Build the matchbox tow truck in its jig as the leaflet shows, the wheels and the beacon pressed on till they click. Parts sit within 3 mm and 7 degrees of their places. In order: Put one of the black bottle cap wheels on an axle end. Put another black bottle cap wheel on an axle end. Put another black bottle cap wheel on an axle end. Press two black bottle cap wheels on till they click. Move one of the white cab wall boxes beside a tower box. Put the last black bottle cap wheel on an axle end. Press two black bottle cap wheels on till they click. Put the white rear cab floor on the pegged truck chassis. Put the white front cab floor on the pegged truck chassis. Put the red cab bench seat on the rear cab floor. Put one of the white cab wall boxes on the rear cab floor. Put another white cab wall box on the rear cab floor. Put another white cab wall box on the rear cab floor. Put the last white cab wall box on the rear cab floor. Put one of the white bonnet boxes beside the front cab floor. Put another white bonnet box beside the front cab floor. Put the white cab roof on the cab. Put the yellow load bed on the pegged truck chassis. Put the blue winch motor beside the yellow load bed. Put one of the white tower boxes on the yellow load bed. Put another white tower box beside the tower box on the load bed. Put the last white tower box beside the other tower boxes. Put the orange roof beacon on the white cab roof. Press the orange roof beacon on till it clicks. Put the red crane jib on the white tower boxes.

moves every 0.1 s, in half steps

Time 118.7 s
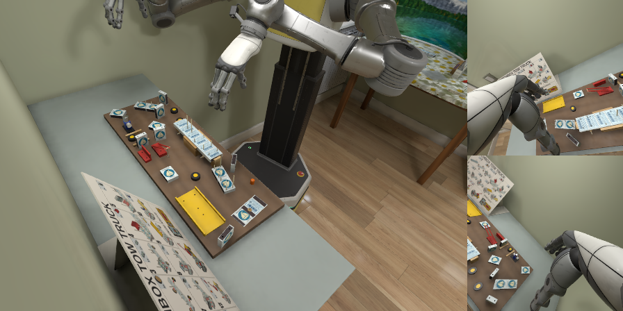C545 R422581488500600500442500419104t509490633i525612635m507613635r489613631e432598564 L503595407500600500558500581104t509510633i525388635m506387635r489387631e600567401

R503498500 L503498500
R503492500 L503492500
R504478502e499480496 L504478502e498482501
R504460502e500464497 L504462502e498466501
R504450502e500454497 L504452502e498456501
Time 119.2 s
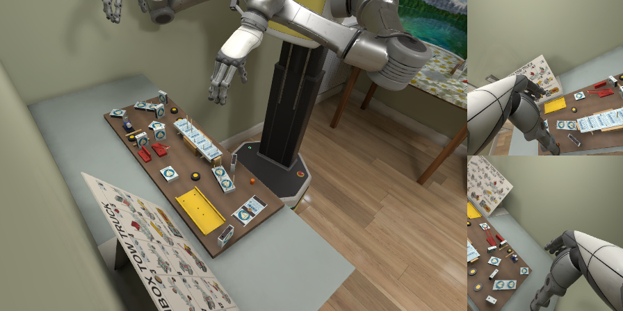C545 R422576488500600500442500419104t509490633i525612635m507613635r489613631e431594564 L503589407500600500558500581104t509510633i525388635m506387635r489387631e600563401

R504452502e500456497 L504454502e498458501
R503462500e503462500 L503464500e498464501
R503478500 L503480500e498482501
R503494500 Le500494500
hold
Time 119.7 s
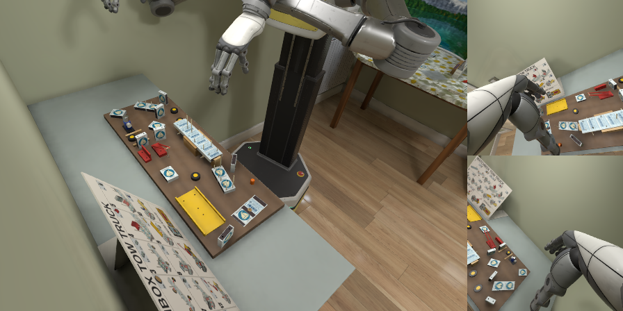C545 R422570488500600500442500419104t509490633i525612635m507613635r489613631e432587564 L503584407500600500558500581104t509510633i525388635m506387635r489387631e601556401

hold
hold
hold
B503503497
B510511490
B519521481
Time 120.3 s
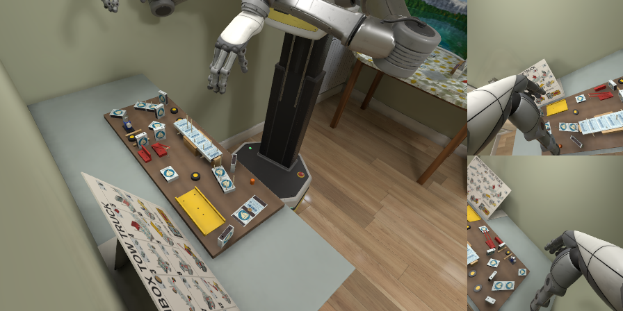C545 R422569488500600500441500420104t509490633i525612635m507613635r489613631e432587563 L501583407500600500559500580104t509510633i525388635m506387635r489387631e599556398

B528530473
B535537467
B540542462
L501498501 B543545460
B543545459
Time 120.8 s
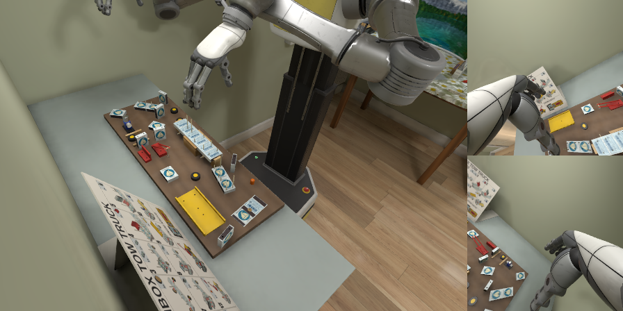C545 R420569479500600500431500428104t509490633i525612635m507613635r489613631e440587554 L489584389500600500569500572104t509510633i525388635m506387635r489387631e585556370

B541543461
B536539465
B530532471
B522524478
B513514487
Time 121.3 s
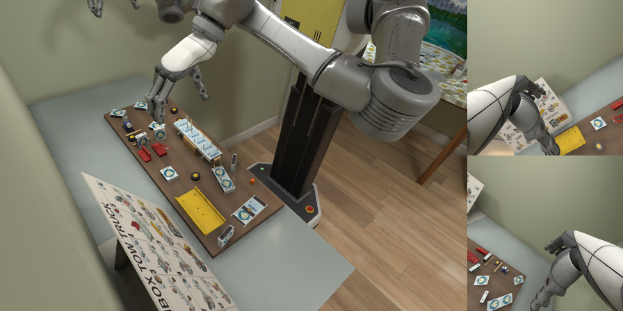C545 R417569473500600500423500436104t509490633i525612635m507613635r489613631e446587546 L475584375500600500577500564104t509510633i525388635m506387635r489387631e568556345

hold
hold
hold
hold
hold
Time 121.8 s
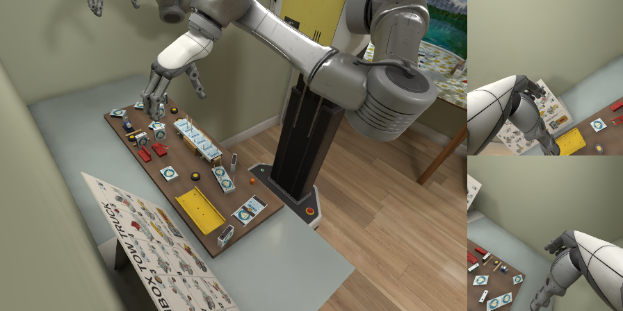C545 R417569475500600500422500437104t509490633i525612635m507613635r489613631e446587545 L473583376500600500578500563104t509510633i525388635m506387635r489387631e566556344

hold
hold
hold
hold
hold
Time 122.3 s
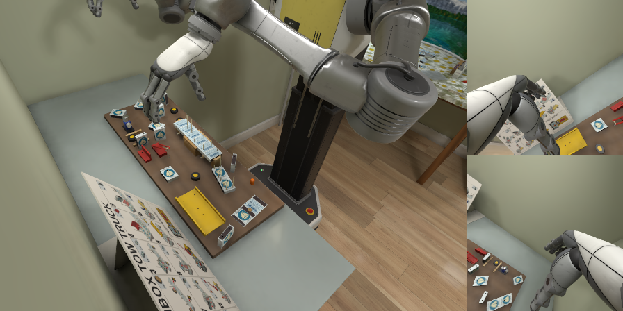C545 R417569474500600500422500437104t509490633i525612635m507613635r489613631e446587545 L473583375500600500578500563104t509510633i525388635m506387635r489387631e566556344

hold
Li498500500m499514500r500505501
Li495500500m498542489r499529498
Li493500500m499559463r499563474
Li494500500m501547448r501561447
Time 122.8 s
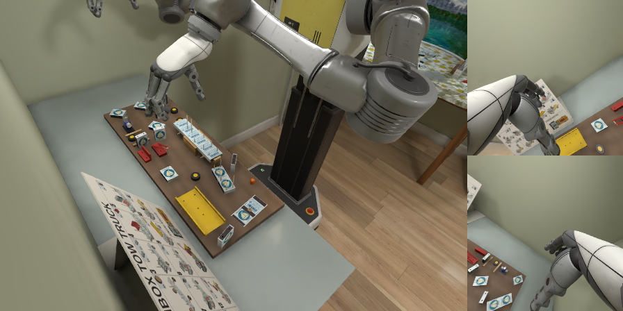C545 R417569474500600500422500437104t509490633i525612635m507613635r489613631e446587545 L473583375500600500578500563084t509510633i520388635m505432622r484423627e566556344

Lm502522459r505533448
Lm501505481r502508470
Lr500502491
Lr500500495
Lm500500499
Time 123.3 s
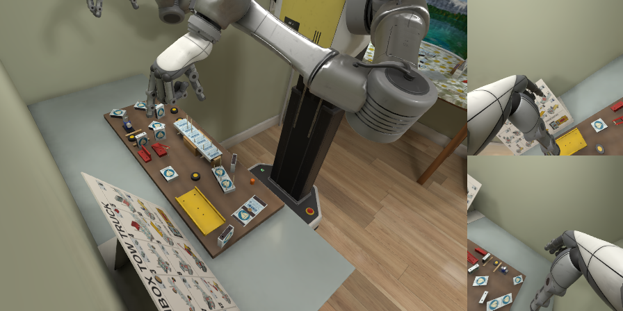C545 R417569474500600500422500437104t509490633i525612635m507613635r489613631e446587545 L473583375500600500578500563073t509510633i517388634m506453581r490458574e566556344

Ri498500500m499486499r500495501
Ri495500500m498458489r499471498
Ri493500500m499441463r499437474
Ri494500499m501453449r500439447
Rm502478459r506466449
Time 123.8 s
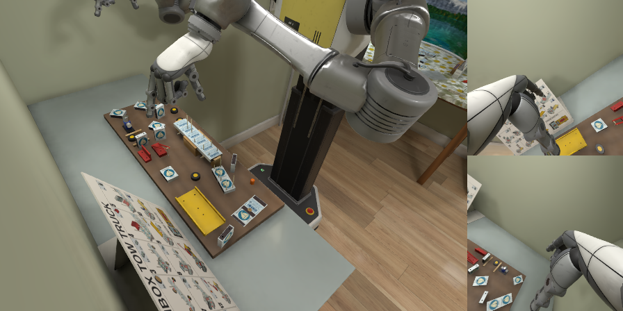C545 R417569474500600500422500437075t509490633i518611635m505552600r488550605e446587545 L473583375500600500578500563073t509510633i517388634m507453580r489456572e566556344

Rm501495481r502494470
Rr500500489
Rm500500499r500500494
hold
hold
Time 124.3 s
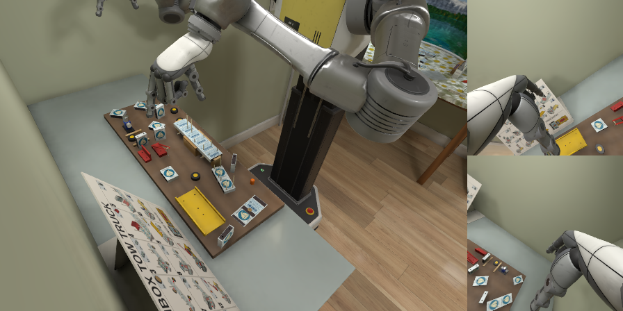C545 R417569474500600500422500437071t509490633i517608636m507547581r490543571e446587545 L473583375500600500578500563073t509510633i517388634m507453580r489456572e566556344

hold
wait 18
R506510482t501505501i499500500e498494503 L509514511503508502500t501495501i500507501
R507524463t501508501i499497500e496486512 L514536522508518506500t501492501i499511501
R509546450t502510501i500494500e498482523 L517564527513530509500t502490501i500512501
R510568441499502502500t501510500i500491500e499480529 L519584528516538512500t502490500i500511500
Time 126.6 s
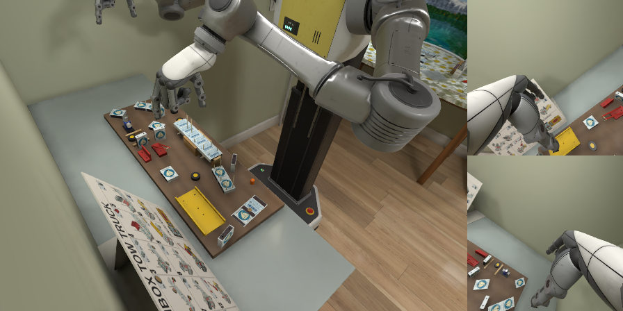C545 R417575467500600500422501437061t510498634i516604636m507547581r490543571e446584548 L475591379497600505585500553060t510502634i516399635m507453580r489456572e572562342

R510584438t501510499i500491499e501486523 L519598528521542512500t502491499i500510496
R510588441t502509497i500491496e506512499 L517604527522544511500t502491497i500511493
R508592444t502509493i500491493e512542479 L516606526523544509500t502491493i500510490
R507596446t502509491i500491491 L513608524524544507500t502490491i500509492
R507596449496502502500t502510491i500491491 L511608520525544506500t503490491i500504495
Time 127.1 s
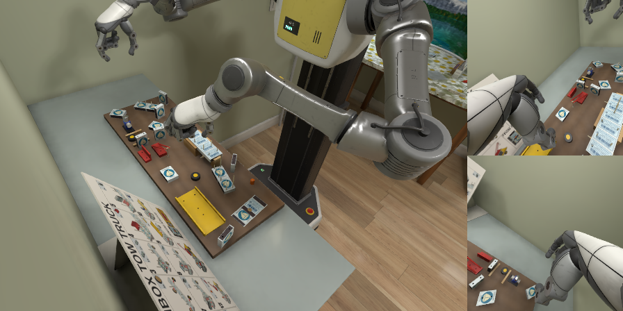C545 R419599452500600500422500438037t513514628i516587629m507547581r490543571e447588547 L478619387496597526599500515034t513486628i517417625m507453580r489456572e587580343

R508596451t502508496i500498499 L510608517525544503500t501496495i500504498
R507600456t500506500i501495500m500500498r500500499e532568466 L510608514524544500500
R507600459t499496502i500499498m500500499r499500500e536568467 L506606512523542499500t500500499
R507602463499502502500t500498498i500498497e535558471 L503594507520536499500t500498499
R507604466t500500497i500499498m500500501r500500501 L499578504516530499500t501497500
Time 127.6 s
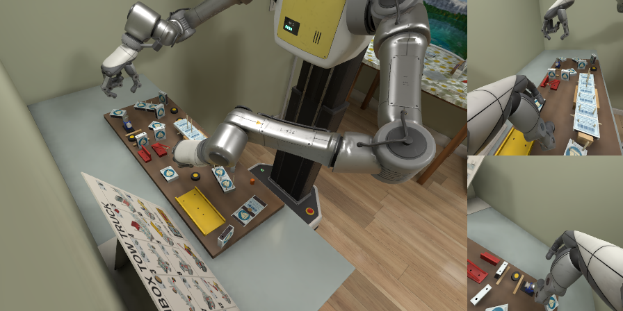C545 R420625440500600499421499439030t514518624i517581624m507547579r489543571e455604539 L480647392510589544597500476028t515481622i517421623m507453580r489456572e585586346

R507604473t501503498i500498500 L500558503511520498500t500498501i500502500
R506600477498500503500t500501500 L503538502t500492499i501509498m500500498r500500498
R506590485t501510498i502489497m500500498r500500498 L503518502500502500500t500499500i500500501m500499500r500500499
R506574492t500499500i500499500m500501500r500500499 Lt500499500i500497501m500500501
R504556498t500499500i500501500m500500501 Lr500500501
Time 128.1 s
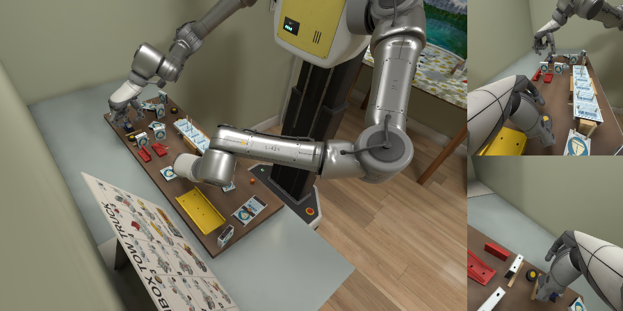C545 R421650434499600499421498439019t516525621i518573622m507547579r489543570e464615535 L481656392515587548594501467023t515477622i517423624m507453580r489456571e581590350

R501540498499502502500t499498501i499505502m500500501r500500501
R501520498
R502506501t500501500i500501500
hold
hold
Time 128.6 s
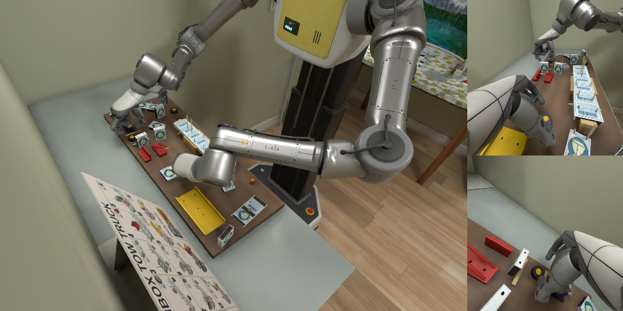C545 R421656434498600498420497440024t515523622i517578623m507547580r489543571e466617535 L480656392515587548595501467024t515477622i517421624m507453581r489456571e580590349

hold
hold
hold
R503496502 L504496501
hold
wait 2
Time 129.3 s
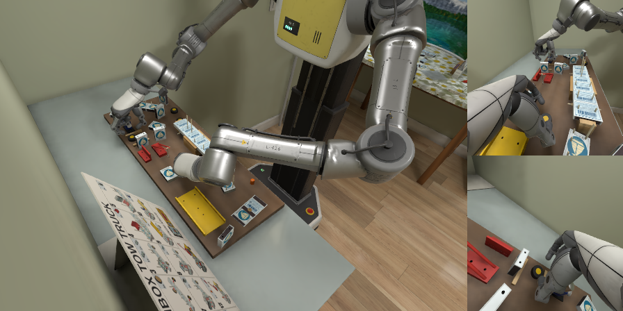C545 R421656434498600498420497440024t515523622i517579623m507547580r489543571e466617535 L481656392515587547595501467024t515477622i517421624m507453581r489456571e581590349

R500512500
R500526497e501502496
R501532498
R500526500
R502522501
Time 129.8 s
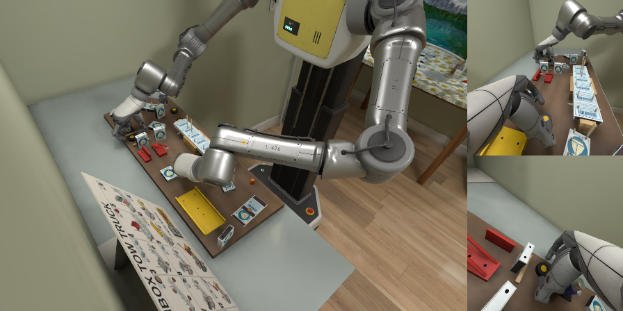C545 R420662433498600499420498440024t515523622i517579623m507547580r489543571e467618535 L481656392515587548595501467024t515477622i517421624m507453581r489456571e581590349

R502514501
R503506502
hold
R503500500
hold
R503500500500498500500t500501500i500499500
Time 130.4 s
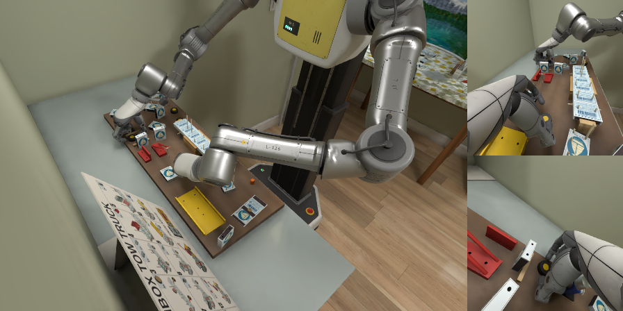C545 R420664433498600498420498440023t515523622i517579623m507547580r489543571e468619535 L481656392515587547595501467024t515477622i517421624m507453581r489456571e581590349

Rt501504500i501495500
hold
hold
Rt501504501i500496501
R502500501i500496501
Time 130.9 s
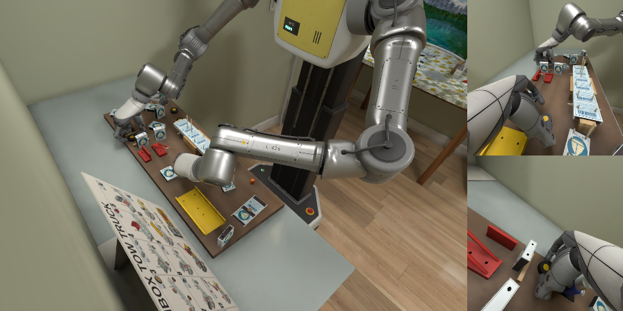C545 R420664433498600498421497439016t516528622i518574624m507547580r489543571e468619535 L481656392515587548595501467024t515477622i517421624m507453581r489456571e581590349

Rt500504500i500495500
R502502501t501505500i501494500
Rt500501499i500498499
Rt500504499i501495498m500500499r500500499
Rt500506498i501492497m500500496r500500497
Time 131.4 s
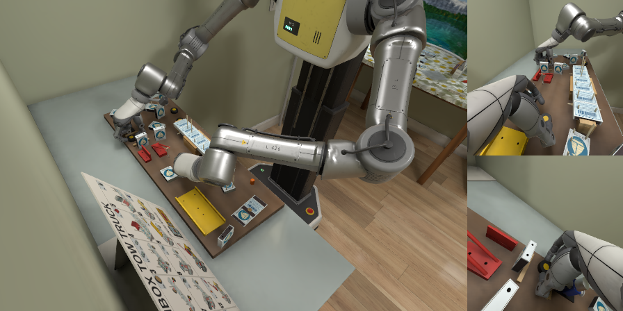C545 R420664433498600498421497439013t516530622i518572623m507547579r489543571e468619535 L481656392515587548595501467024t515477622i517421624m507453581r489456571e581590349

Rt500508498
R503498502t500508498m500500497r500500497
R502486501t500508499m500500497r500500497
R503468502502498501500t500507499i501492498m500500497r500500497
R509446501508490506500
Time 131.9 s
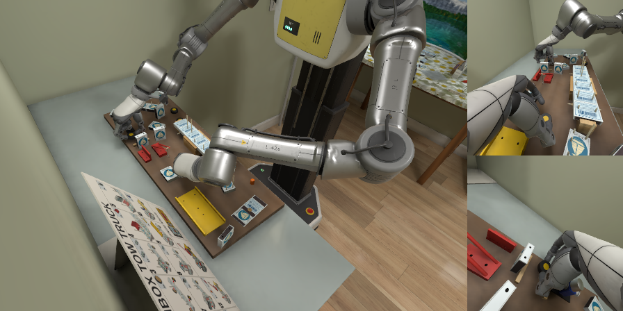C545 R421660433497600499422498438012t516531622i518571624m507547574r489543566e467618535 L481656392515587548595501467024t515477622i517421624m507453581r489456571e581590349

R518432503514482512500t500507498m500500497r500501497
R528432505521472519500 L502498501
R537438507526464526500t500508498m500500497r500501497
R545446510526462529500t500508498m500500497r500501497
R548450512522460531500
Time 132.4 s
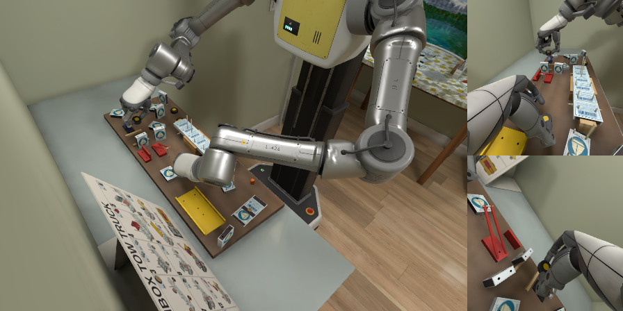C545 R429644435474595515443497418012t516531622i518571624m507547569r489545561e459610536 L481656392515587548595501467024t515477622i517421624m507453581r489456571e581590349

R554456514521460532500t500507498m500501498r500501499
R559460517520460534500e481474513
R562466520516462536500e486478517
R564470521513462536500
R564474521511462537500
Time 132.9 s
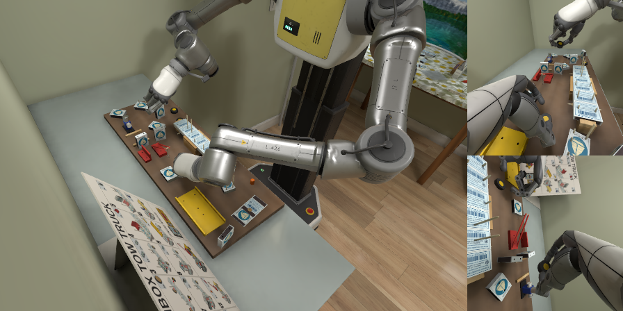C545 R443633440439578512477497403013t516531622i518571624m507548568r489546561e456605542 L481656392515587548595501467024t515477622i517421624m507453581r489456571e581590349

R565480522508460537500
R567484526505460538500
R567488526502462538500
R567492526498462538500
R567498526495460538500e515490552
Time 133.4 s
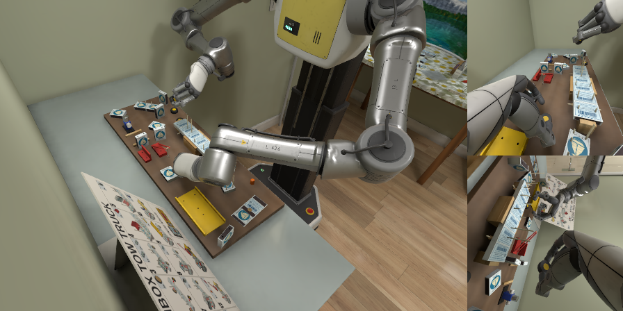C545 R459629445416552486514496401013t516531622i518571624m507548568r489546561e459604552 L481656392515587548595501467024t515477622i517421624m507453581r489456571e581590349

R567504526493460537500e515488555
R566510525491462537500t500507498r500501499e518490554
R561520524486462537500t500507498e519488556
R558530522485460536500t500507498e516484550
R550546519483460534500t500507498e507484535
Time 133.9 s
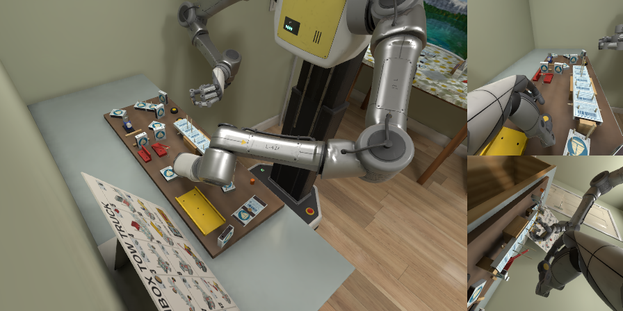C545 R475632449414519452548496412013t516531622i518571624m507548568r489547560e464602566 L481656392515587547595501467024t515477622i517421624m507453581r489456571e581590349

R537562514481460533500t500507498e497486515
R515580506485468524500t500507498e490496490
R500592497491478516500t500507498e491510471
R493584493t500507498e497520466
R493568493t500507498
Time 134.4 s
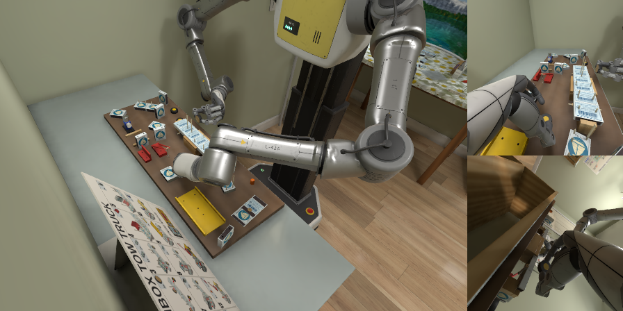C545 R478652449424500435565497424013t516531622i518571624m507548568r489547560e464603564 L480656392515587547595501467024t515477622i517421624m507453581r489456571e580590349

R495548494t500507498
R498530496t500507499
R500514500t500507499
R502504501t500507498
Rt500508498
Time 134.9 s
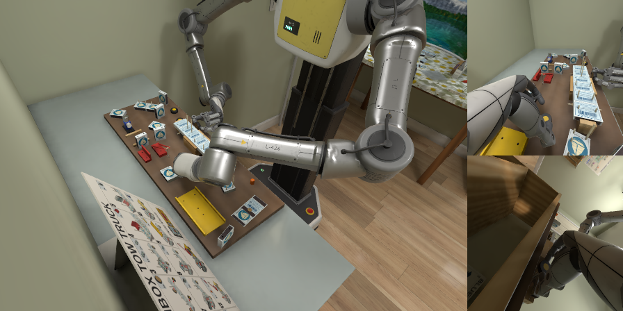C545 R477658448424500435565497424013t516530622i518571624m507548568r489547560e465606561 L481656392515587547595501467024t515477622i517421624m507453581r489456571e581590349

Rt500508498
R500498500t500507498 L502502501
R497498498499498502500t500507498 L500520503
R492498497498496503500t500507498 L499536502
R493500495t500507498 L500538500
